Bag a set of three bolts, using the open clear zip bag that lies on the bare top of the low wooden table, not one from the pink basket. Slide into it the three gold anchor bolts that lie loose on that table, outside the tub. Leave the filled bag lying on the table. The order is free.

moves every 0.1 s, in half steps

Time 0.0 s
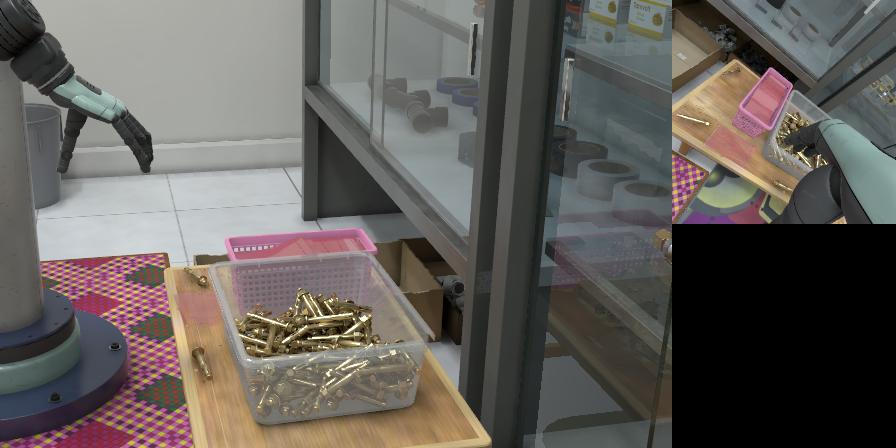C521 R417607598500600500597500523096t515488623i521606624m504606625r487607622l472604602e334479593

hold
Rm500498500
Ri498500500m500481499r500489501l500498501
Ri496500500m500456485r500458494l502476507
Ri495500500m502444462r502436467l506446496
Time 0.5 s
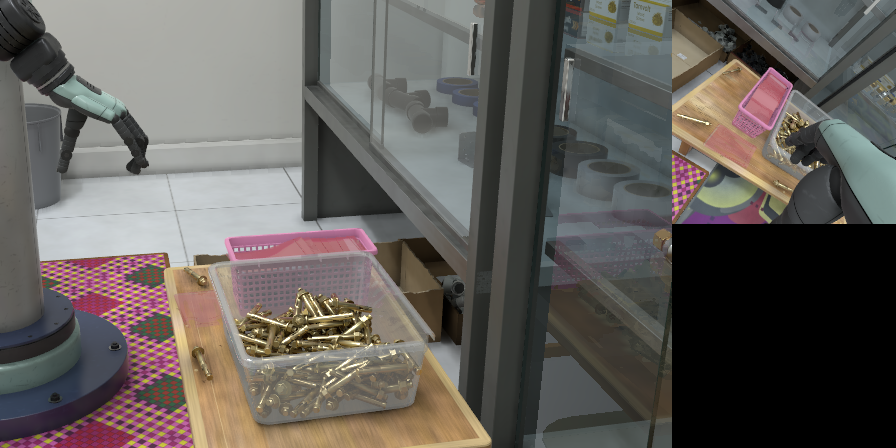C521 R417607598500600500597500523087t515488623i518605624m504575619r487580621l473591608e334479593

Ri496500500m502457456r503447447l507438468
Rm502480467r502475452l504460454
Rl502486464
Rm500498493r500500493
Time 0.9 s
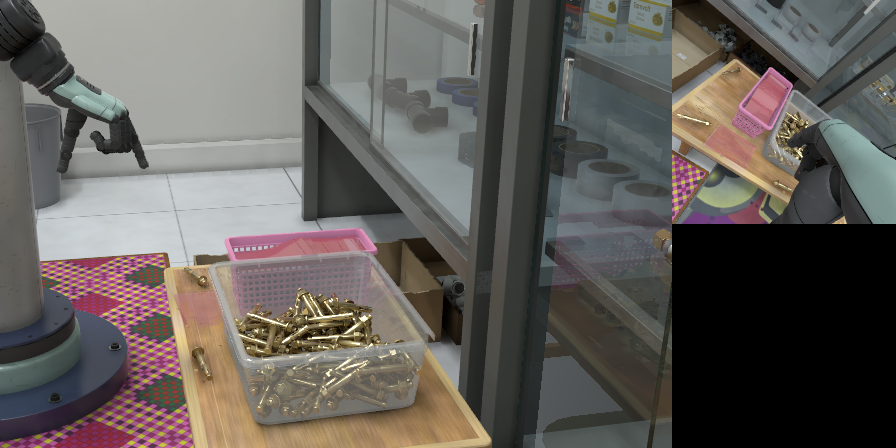C521 R417607598500600500597500523072t515488623i515605624m506543578r490540568l478538565e334479593

Rt500501501i500498501m500500495r500500497l501501493
R509524519489504493500t500512501i500483501
R523560547474512483500i500484501
R537590578467514476500t500514501i500487500
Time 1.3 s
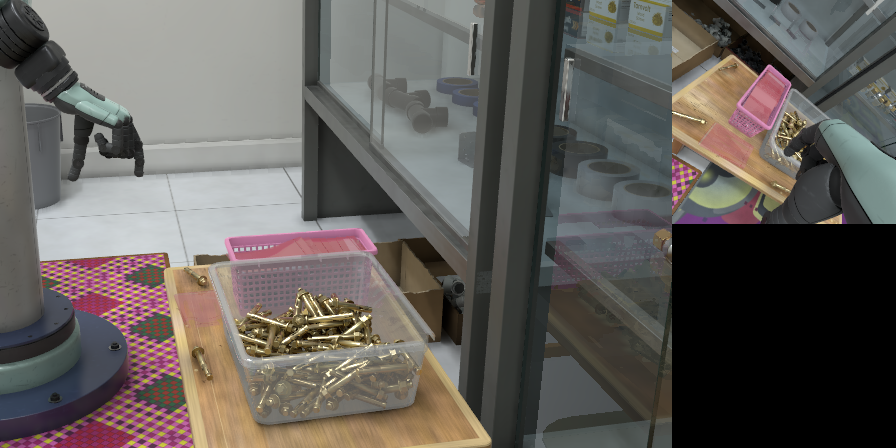C521 R419612601504600492598497520053t515498626i515590625m506544574r490540566l479539560e332484592

R544604589470508476500i500489500
R548606588485496480500t500505498i500487500
R550608586502482486500t500509499i500487500
R550610584515474494500t500511500i500488500
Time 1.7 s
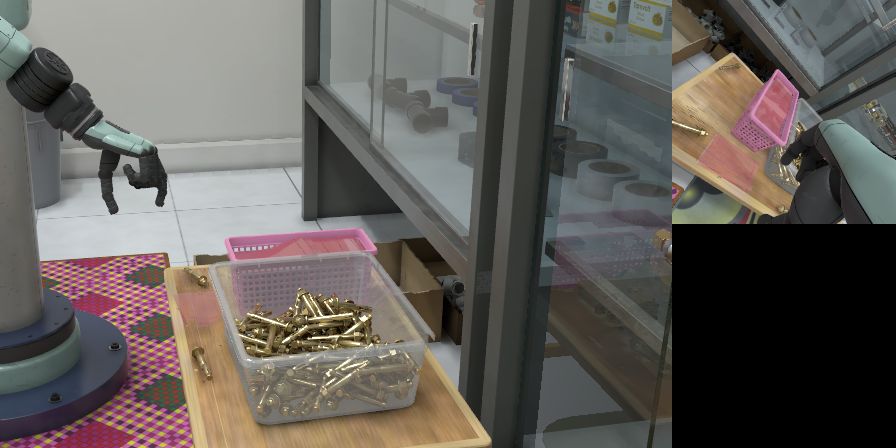C521 R428630615516598485597488523037t515508624i515576625m506544574r490540566l479539559e326514592

R550612584522468501500t500512500i500490500
R552612584523466509500t500511500i500495500
R552610584522466513500t500510500i500496500
R554610584517466520500t500509500i499498500
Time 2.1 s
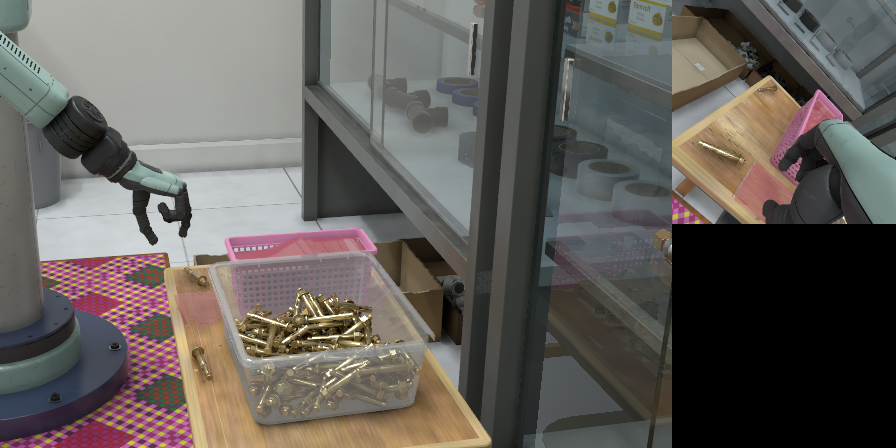C521 R436648630512599501591488539020t515521624i516569626m506543574r490540566l479539559e340530594

R554608584513466522500t500505499i500490498m500500499
R545588567509474521500t500503500i500499500m500500501
R526552541t500506499i501493499m501500500
R510520515501494506500t501515496i502487496m500500497r500500497l500500498
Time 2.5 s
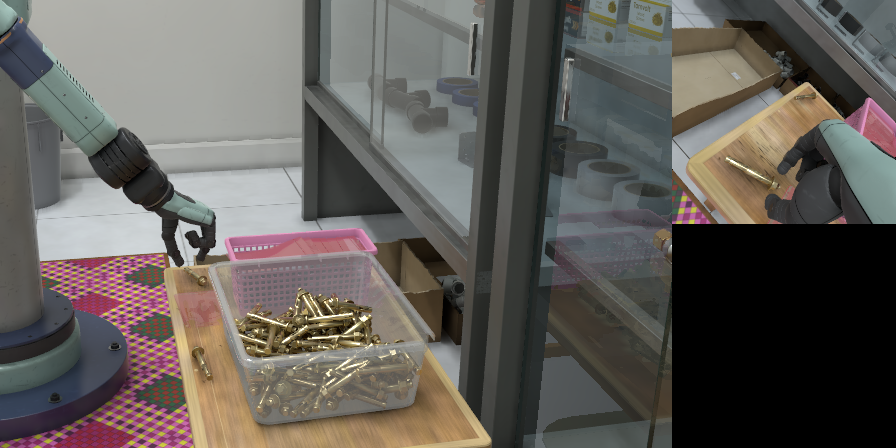C521 R442662640501600507586495551011t515527624i516563625m506543574r490540566l479539559e364537598

Rt500502500i500499500m500501500r501500500l500499500
Rt500496501i499507501m500500501r500500501
R500500500m500500502l500500501
R500504502
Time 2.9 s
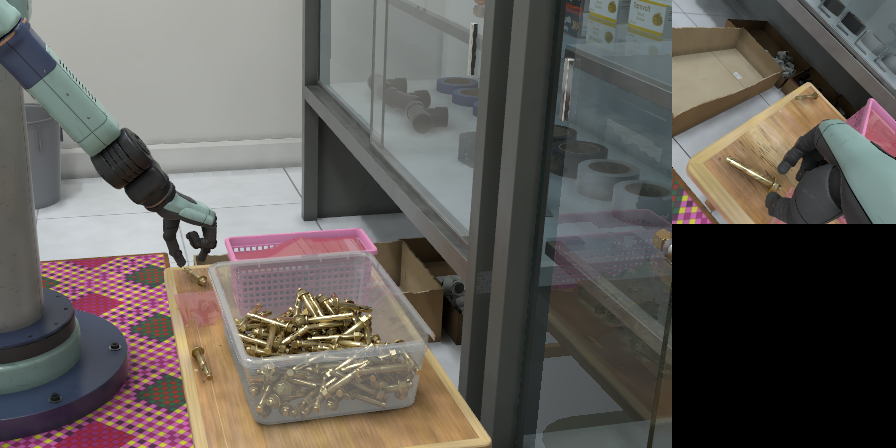C521 R442662640501600506585496552013t515527624i515566625m506544574r490540566l478539559e365536598

R503520510500498500500
R504536516
R506544517500496500500
R506542511
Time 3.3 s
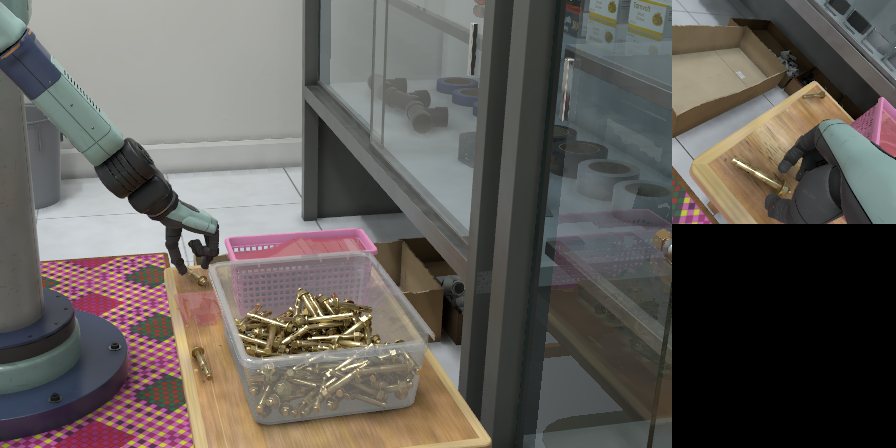C521 R443667642501600507585496553014t515526624i515567625m506544574r490540566l478539559e366541600

R507536505
R506530503
R504520501
hold
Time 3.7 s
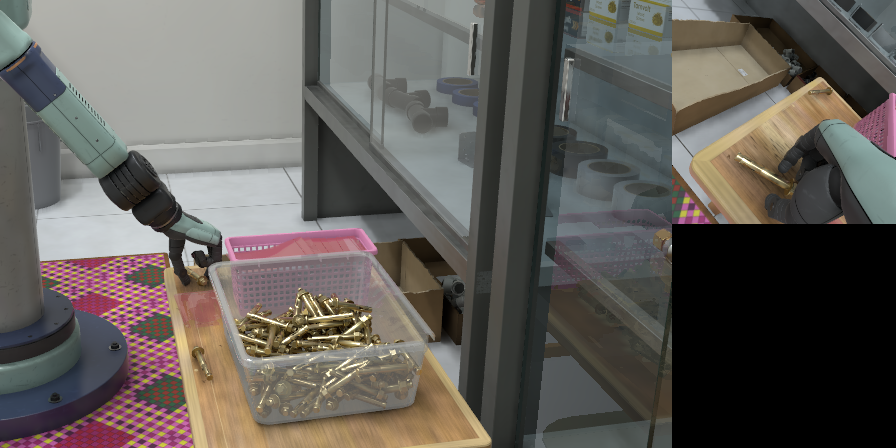C521 R444672643501600507585496553014t515526624i515567625m506544574r490540566l478539559e367546603

hold
Rt500505500i500496500
hold
hold
Rt499504500i500496500
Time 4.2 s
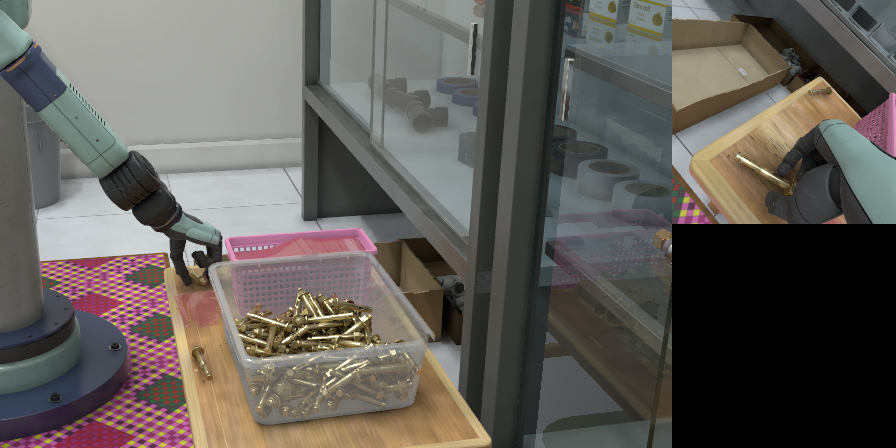C521 R444672643501600506585496553009t516529624i516563625m506543574r490540566l478539559e367546603

Rt499504500i500496500
Rt499504500i500496500
Rt499505500i500496500
Rt500506500i501496500
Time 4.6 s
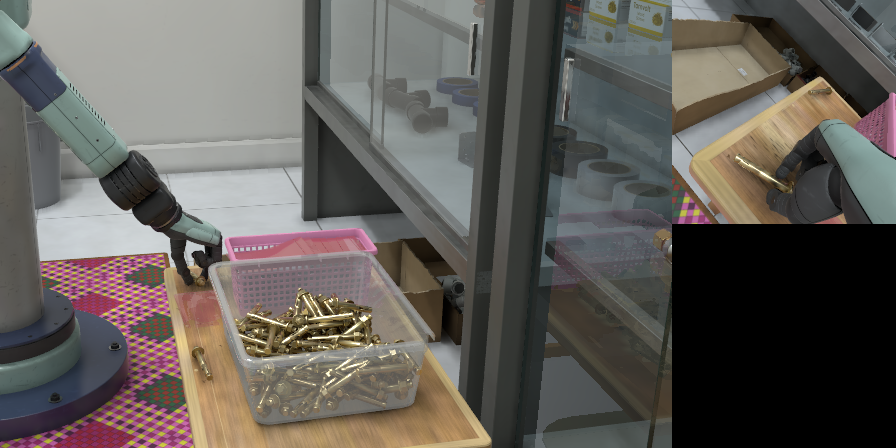C521 R444672643501600506585496553004t515532625i516558625m506543574r490540566l478539559e367545603

Ri501496500
Rt500507499i501495500
Rt500503499i500499500
Rt500510497i501493497m500500499r500500499l501500499
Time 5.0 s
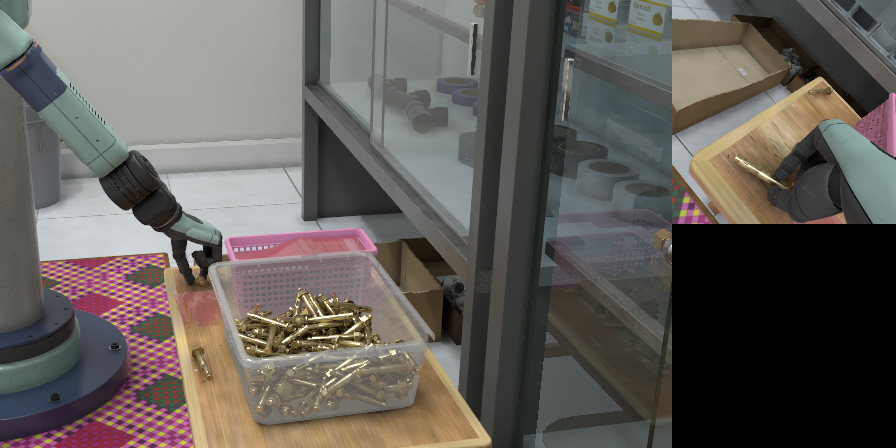C521 R444672643501600506585496553001t515534625i516557626m506543574r490540566l478539559e367545603

Rt501516495i502486494m500500497r500500497l501500497
Rt502520493i503482492
Rm500500497r500500497
Rm500500497r500500497l501501498
Rm500500497l501501498
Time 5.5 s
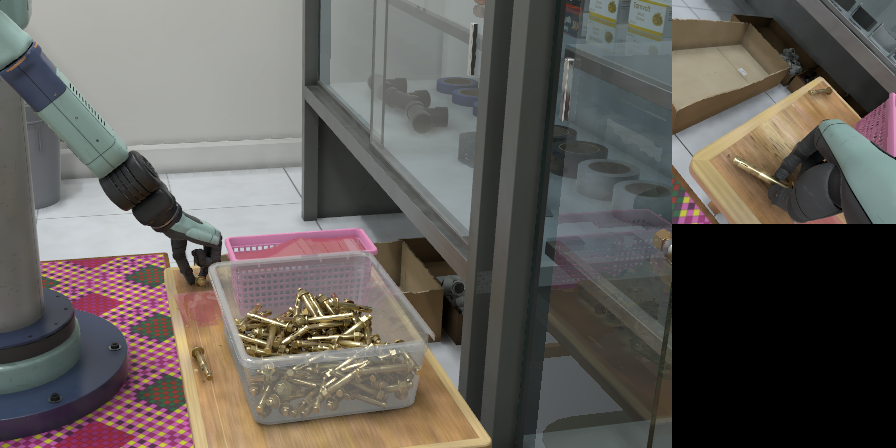C521 R444672643501600506585496553000t515536624i516555625m506544569r490540561l479540555e367546603

Rm500500497r500500497l501501498
Rm500500497r500500497l500500498
hold
Rm500500497r500501497l500500498
R500498502
R500494502
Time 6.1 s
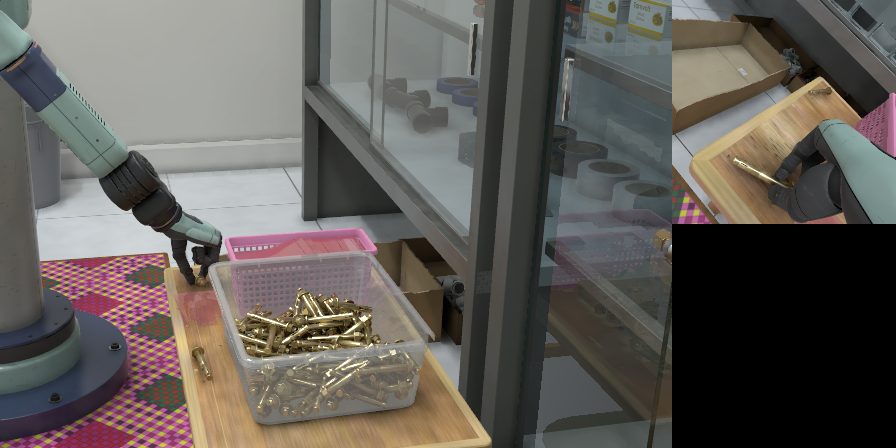C521 R444672643501600506585496553000t515536624i516555625m507544565r490541557l479540552e367546603

R500488502m500501498r500501499l500501499
R500480500
R495470495
R488458489m500500499r499501499l500501499
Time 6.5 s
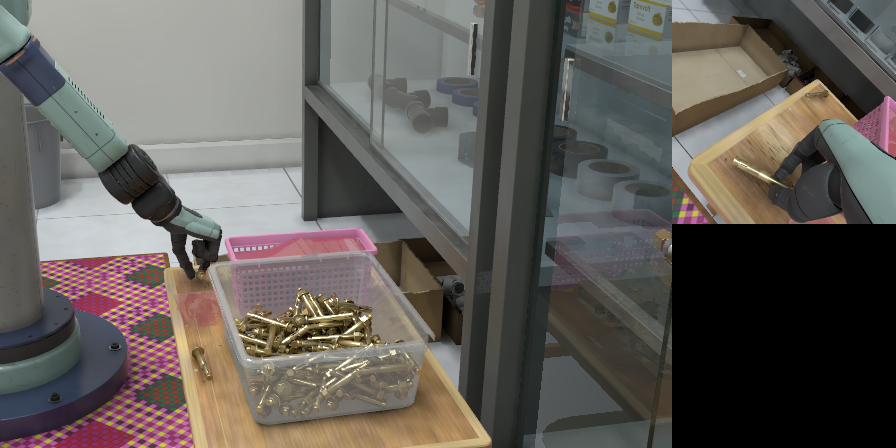C521 R444668643501600506585496553000t515536624i516555625m507545563r490541557l478541552e367543602

R485452476495510493500
R486454457488522485500
R489464451485530480500
R494476452485528480500
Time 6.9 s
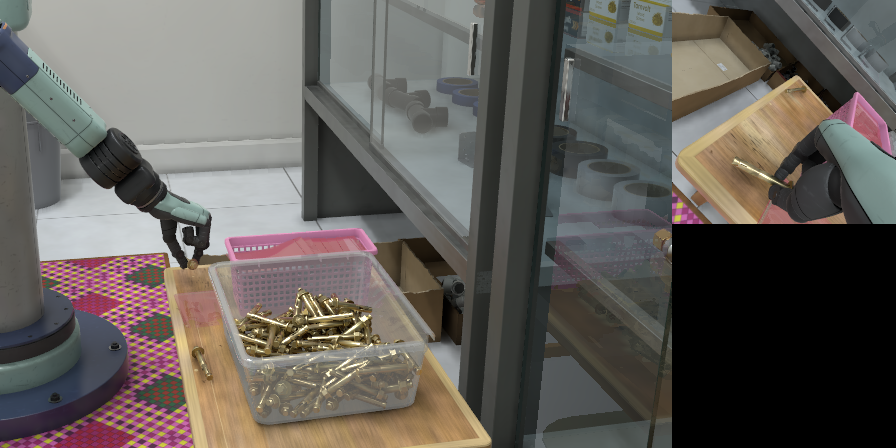C521 R442661636509600500590492544000t515536624i516555625m507545563r490542556l478542551e357540598

R497484460487526482500
R499488462488522484500
R499492462488522485500e437530515
R501490460488522485500e457516510
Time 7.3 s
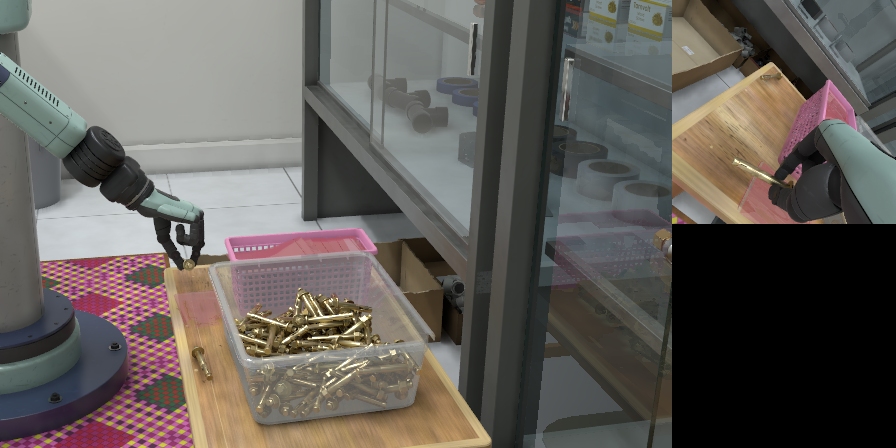C521 R442659629517598491594486533000t515536624i516555625m507545563r490542556l478542551e343545600

R503490447494522485500e465510507
R503488435500520484500e466504505
R502490425506518483500e468504504
R502492423508516485500e478500501
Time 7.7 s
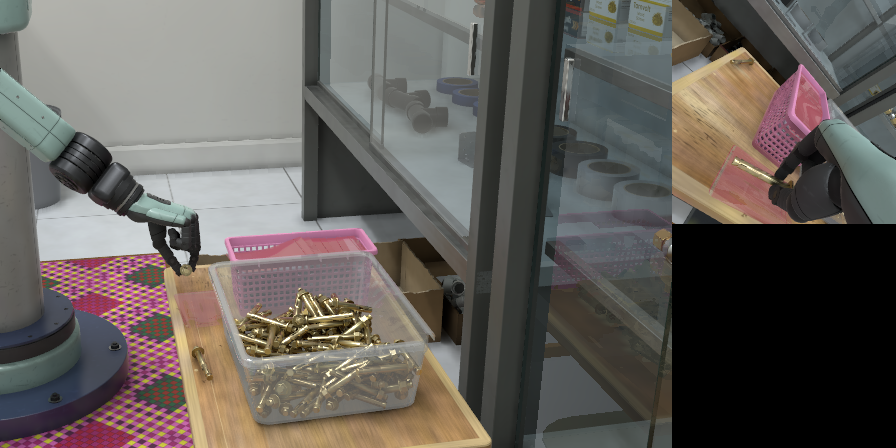C521 R442657619525596488595478522000t515536624i516555625m507545563r490542556l478542551e338547601

R502496425511514488500e507480489
R502498425511512494500e549452473
R502500423514510496500e586428464
R506504406516514502500
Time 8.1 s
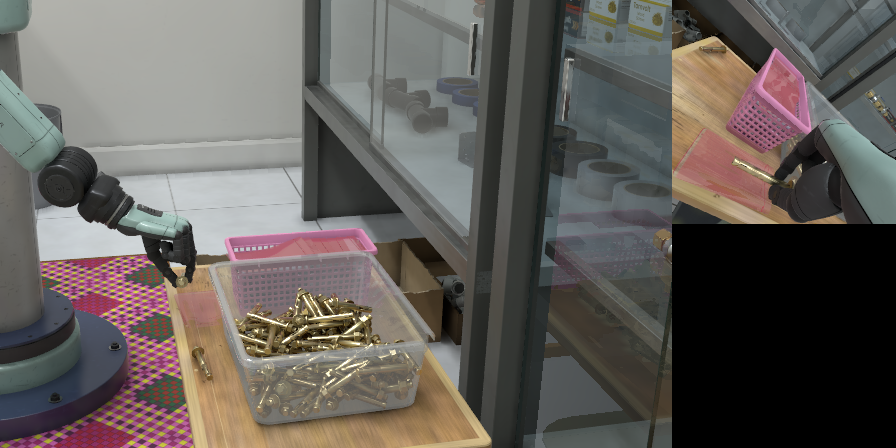C521 R443657606528596493595473514000t515536624i516555625m507545563r490542556l478542551e343541598

R509508384521518505500
R513516373522520513500
R516526377521520517500
R520538409514516516500
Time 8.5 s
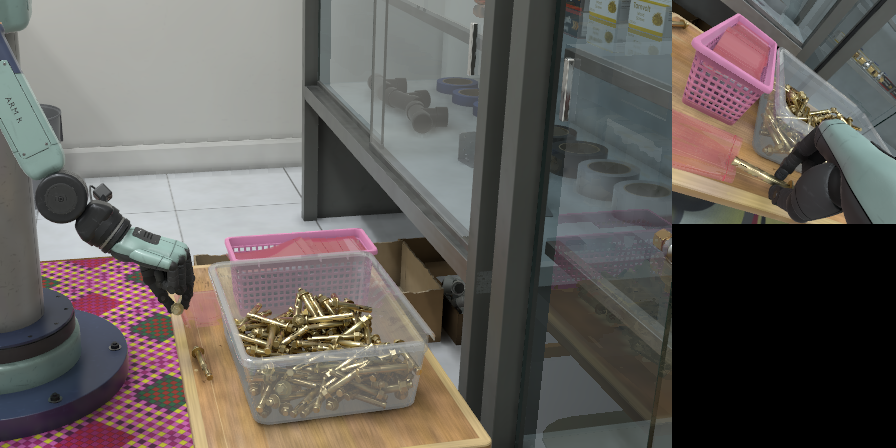C521 R444660587521598502598479501000t515536624i516555625m507545563r490542556l478542551e364531596

R521550447508512513500
R520554483e545552534
R518552502e526554531
R513538506
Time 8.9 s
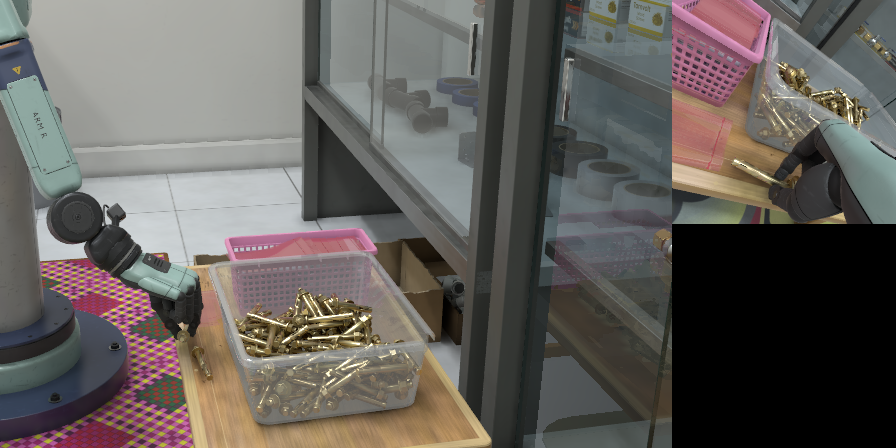C521 R447669583517598503598483497000t515536624i516555625m507545563r490542556l478542551e375537601

hold
hold
hold
hold
R497502506502504498500
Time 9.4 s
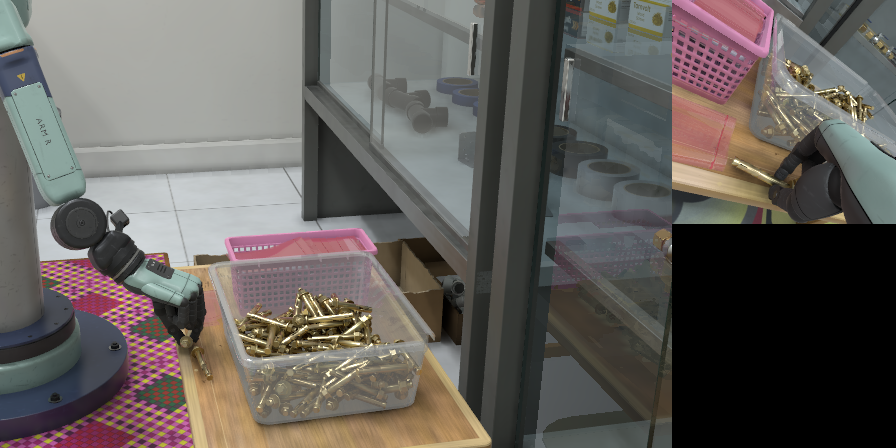C521 R448670584517598503598483496000t515536624i516555625m507545563r490542556l478542551e376539603

R494502515502506498500
R493504523501506496500
R496502527499504492500
R498500527498506488500
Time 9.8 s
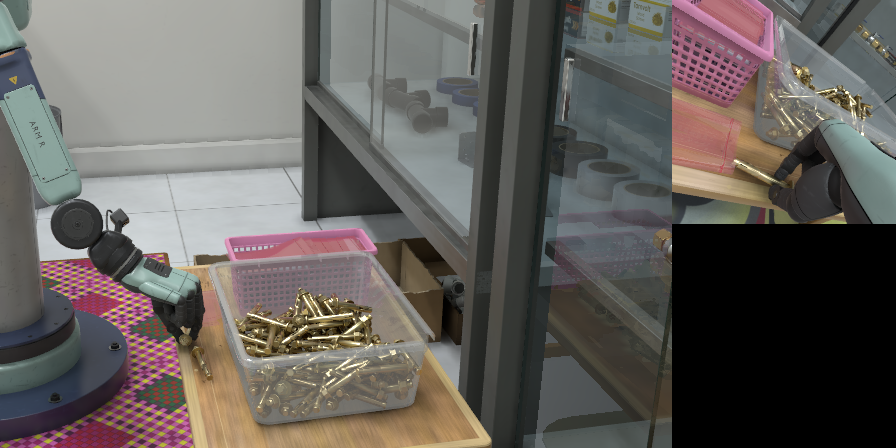C521 R447671586519598503598481494000t515536624i516555625m507545563r490542556l478542551e372540602

R500500526498510486500
R500500526500516488500e453524498
R501502524501518490500e460524501
R503502526503520492500e468520504
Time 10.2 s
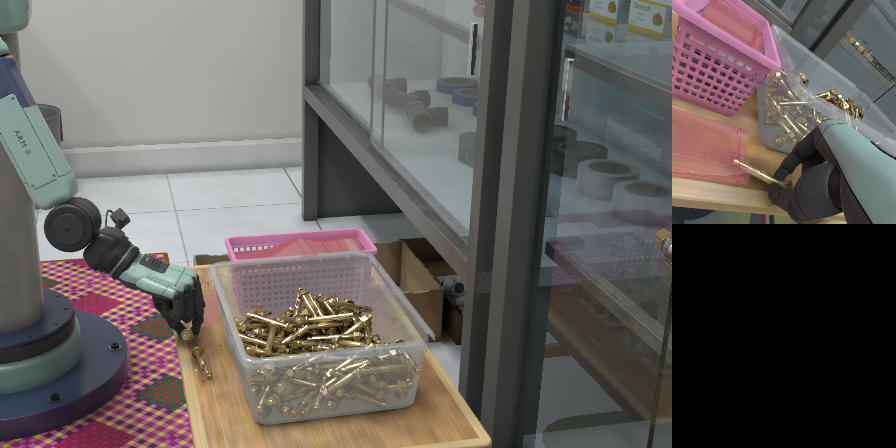C521 R448671591526596501596474487000t515536624i516555625m507545563r490542556l478542551e364544602

R505504524503520496500t502514495i502487495r500501500e475520505
R504504518504514497500t501505499i501495499e484514504
Rt500499500i500501500r500499500
Rt501496500i500503500r500499500
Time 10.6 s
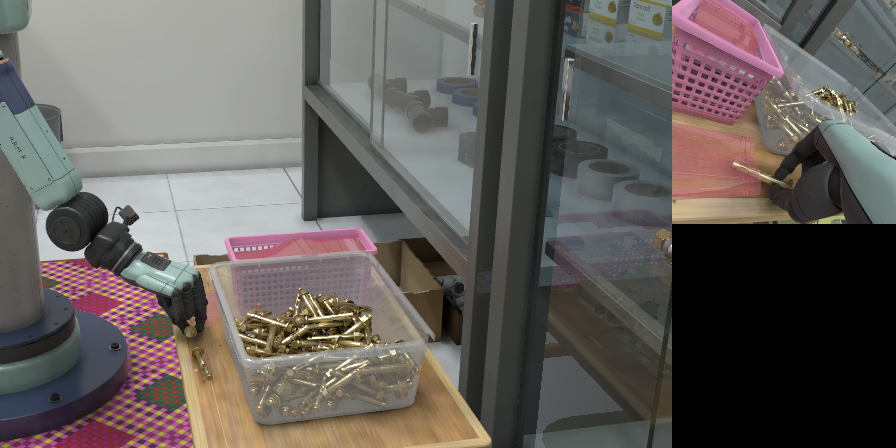C521 R448671593529596500593472478000t514536624i516557626m507545563r490542556l478542551e361546602

Rt501495500i499504499
Rt501495500
Rt501495501
Rt501494501
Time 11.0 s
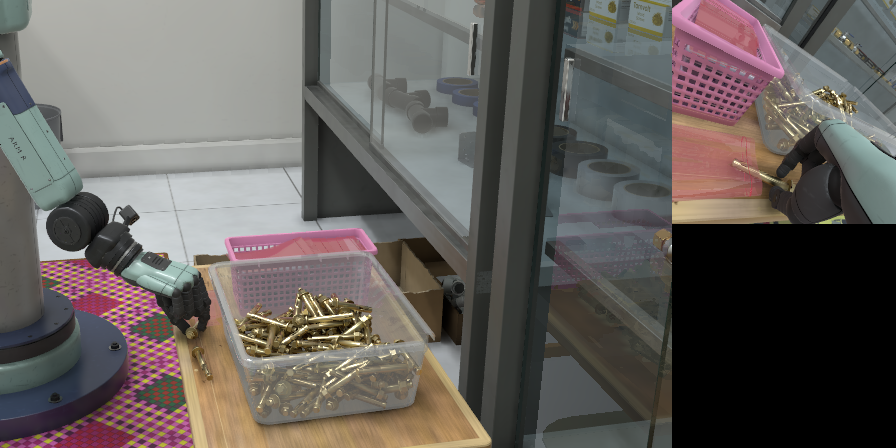C521 R448671594529596500593472478004t514534624i516561625m507545563r490542556l478542551e361547602

hold
Rt501493501
hold
Rt501493502
Rt501493502
Rt501493502
hold
R496496501t501492502
R494482497e504474487
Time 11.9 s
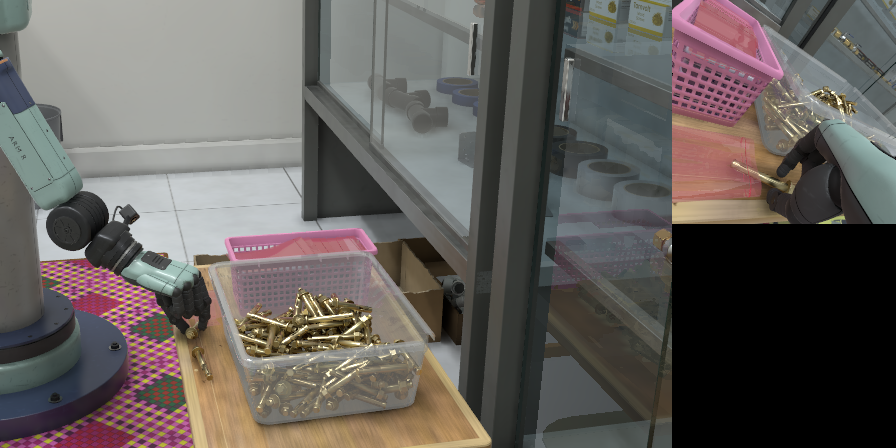C521 R448670594529596500593472478008t516530625i515561625m507545563r490542556l478542551e361546602

R488472484496498499500t499503501i500497501m500499512r500499510l501497509e506464483
R483472462493498495500t499509499
R483484446489498493500t499511498i500496500
R490500443489496491500t500509499i501494500r500500503
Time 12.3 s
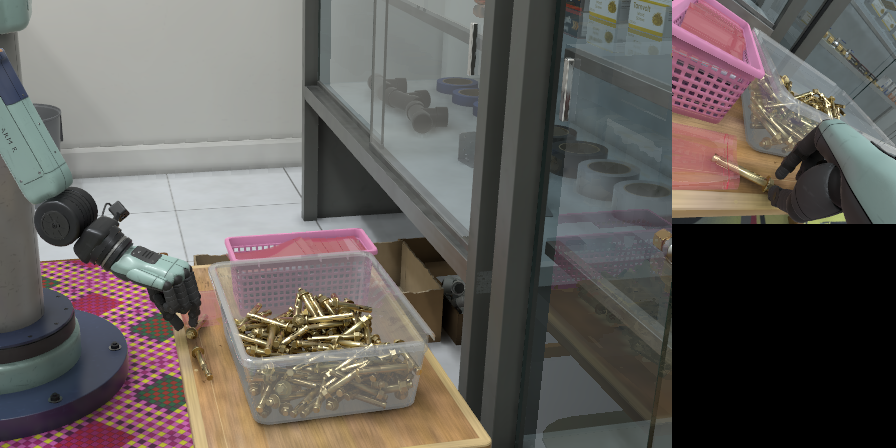C521 R446667588531595497593469480000t515536624i516558626m507544574r490540566l479539559e361541600

R498516454489496493500i501494500
R502530473i501494500
R505530495t500504500i501495499
R506520513t500505499i501493498m500500499r500500499l500500499
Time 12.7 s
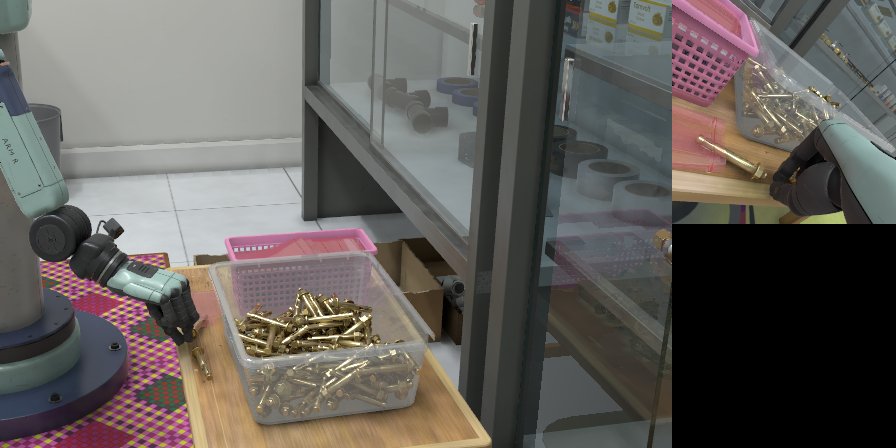C521 R446671583533594494592466483000t515540625i517552626m507544575r490540566l479539560e364545602

R507508523t501512496i502487495m500500497r500500497l500500498
R506502529t501505498i501494498l501500497
R506502529m500500497r500500497
R506502531t501504498m500500497r500500497l501500497
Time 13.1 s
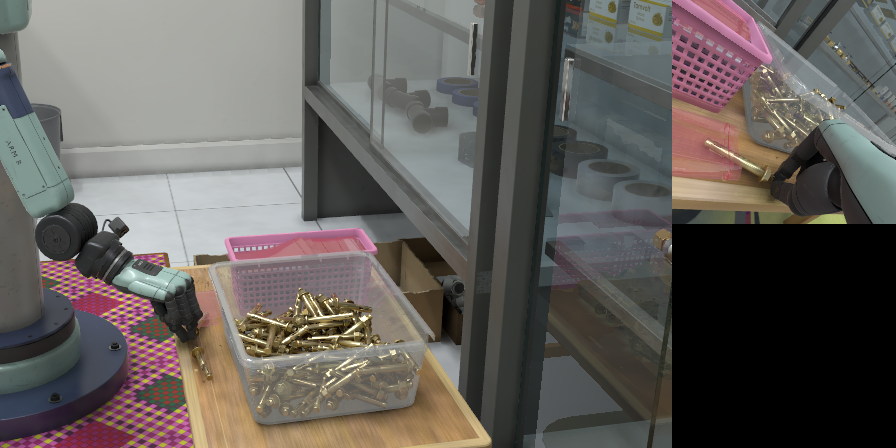C521 R447671588533594493592466483000t515541624i517552626m507544571r490540563l479539557e364546603

R506502531i501495498m500500497l500501498
R506500531m500500497r500501498e502500500
R506500529t501504499e508498501
R504500528500496500500i501496499e516494500
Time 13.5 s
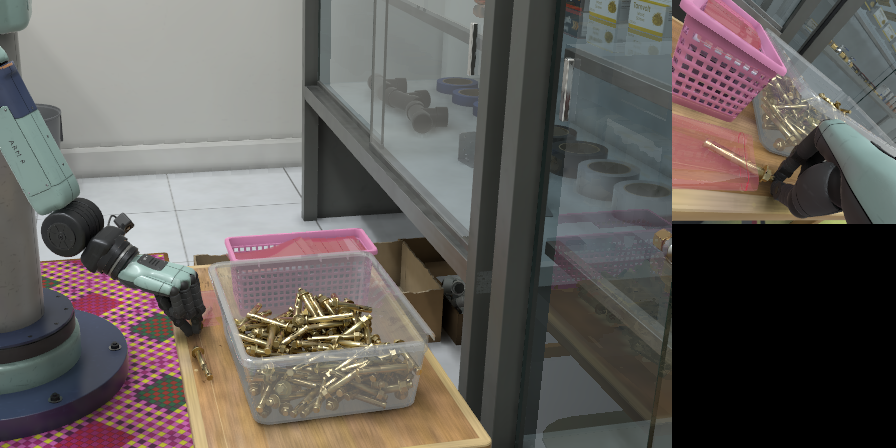C521 R448671593533594493592466483000t515541624i517552625m507544568r490541561l479540555e364547603

R500500526500492500500t500503499e522490499
R495500525500486500500e528486500
R493500523500484502500e530482498
R493500521501486506500
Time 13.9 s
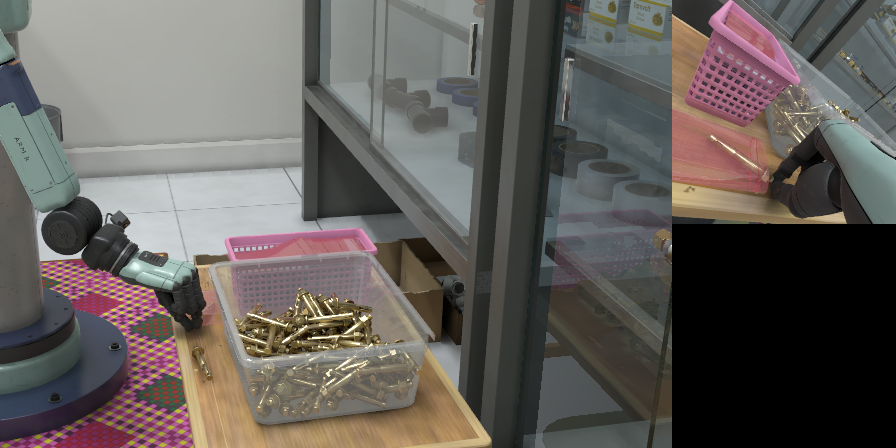C521 R448671597533594496594466489000t515541624i518552626m507544568r490541561l479540555e367544603

R495500523502490512500
R497502525502496518500
R499500520502498518500
Rt501510497i501489496
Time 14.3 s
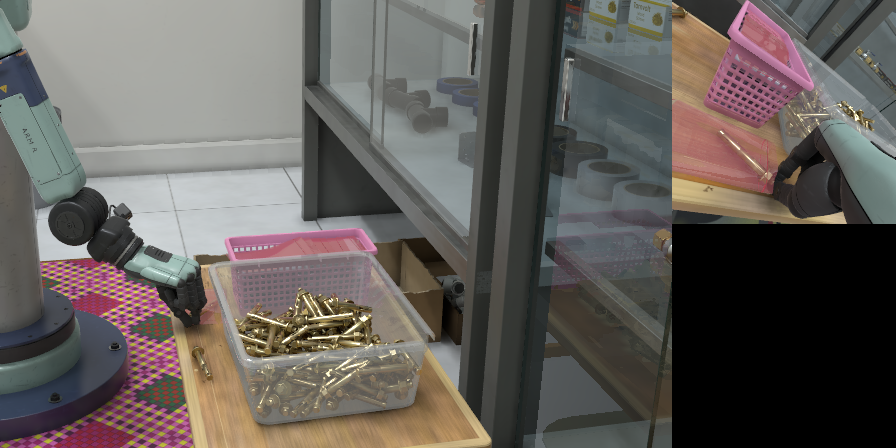C521 R447671601525597498596475492000t514541624i518552626m507544568r490541561l479540555e371541602

R501500506t502517493i502482492m500500499r500501499l500501499
Rt503518493i503481492m500500497r500501498l500501498
Rt503518493r500501497
R500500500i503481492m500500497l500501498
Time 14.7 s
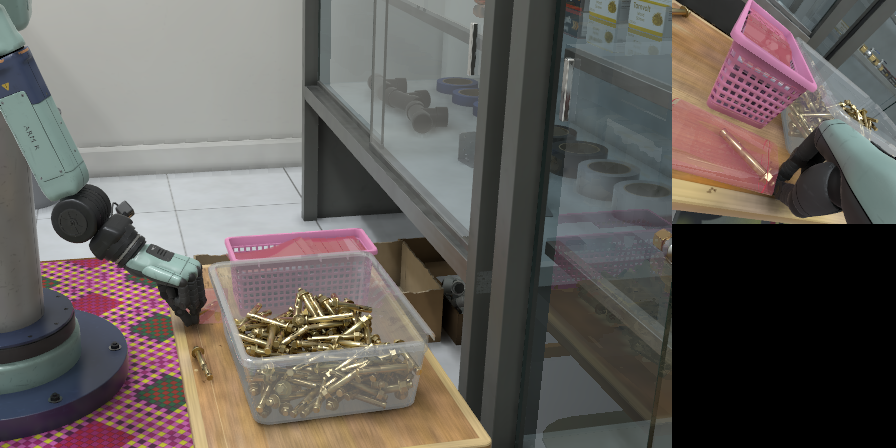C521 R447671601524597498597476492000t513542624i517550625m507544565r490542558l478541553e371540602

Rt504518493m500501498r500501497l500501498
R495494493m500501498
R489486479t503511497i502492497m500501500r500501499
R481472466500506500500t503508498i501494498m500500501r500500501l501499501
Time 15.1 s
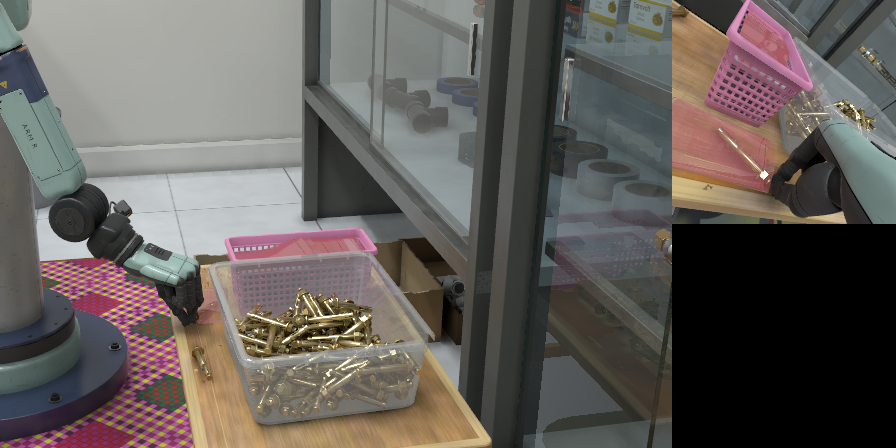C521 R446670599524597498597476492000t513541624i518550625m507545564r490543556l478542551e371539601

R477460461502514502500t502498500i499506501m500499505r500500503l500500502
R482460460504532501500t502485500i498516500m500498508r500496505l500499504
R496470458508552503500t501481500i498519500m500499509r500499505l501498506
R509484458513570504500t500485500i498518500r500499503
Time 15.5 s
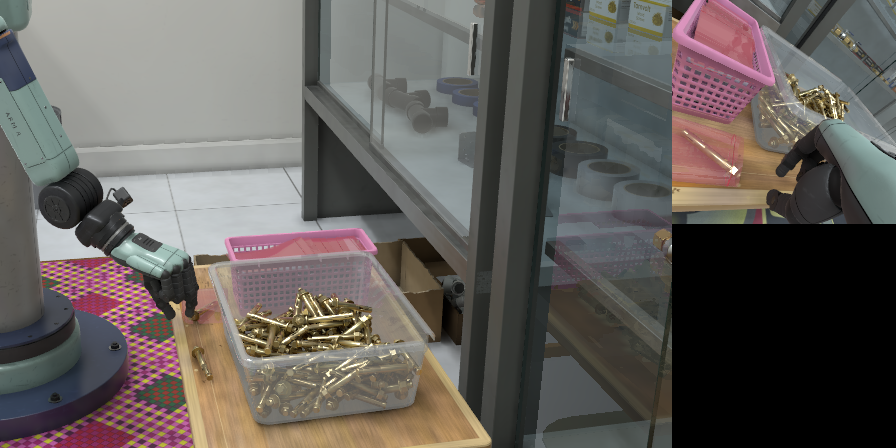C521 R444664593523597496593477473012t515527624i516565626m507543572r490540562l479540557e366534598

R514492458515582506500t500492500i499509499r500500502
R516494457515586504500r500500502l500500502
R516496457515590504500l500500502
R516496455514590502500r500500502e567492521
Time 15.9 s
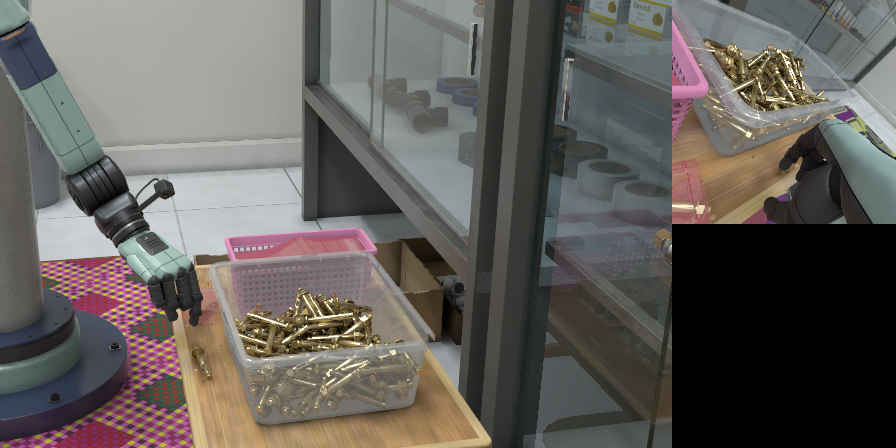C521 R446663586519598496570484430019t515523624i515570625m507544574r490541564l479539559e373532599

R518496455516592500500r500500502
R515496462512578498500
R511498476508552499500
hold
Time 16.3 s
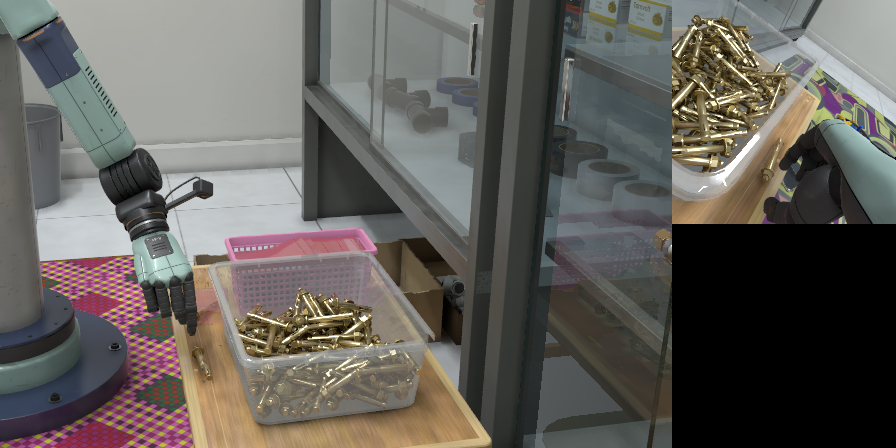C521 R448663580517598495537489408019t515523624i515570625m507544574r490541566l479539560e381531602

hold
hold
hold
hold
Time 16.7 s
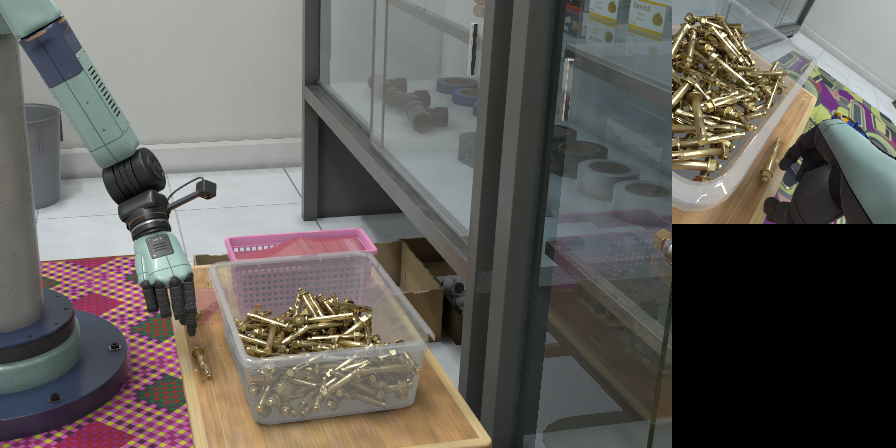C521 R449663580517598495535489407019t515523624i515570625m507544574r490541566l479539560e382531602

hold
R500500498
hold
hold
